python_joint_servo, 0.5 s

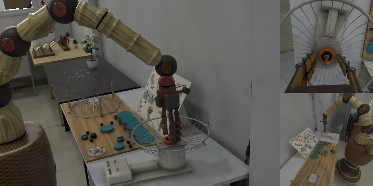R joints 22 32 20 78 0 50 151, 652 -249 881, 0 0 -100, -11 99 0, 64. Torso joints 168. Base. Camera 207 -1337 1476, 28 90 -33, 94 -32 -8
arm.servo_j([0.384, 0.557, 0.344, 1.365, 0.008, 0.870, 2.642])
arm.gripper.move(0.064)
torso.move(0.168)
base.move(0.000, 0.000, 0.000)

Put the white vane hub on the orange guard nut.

arm.servo_j([0.375, 0.466, 0.321, 1.405, 0.010, 0.947, 2.556])
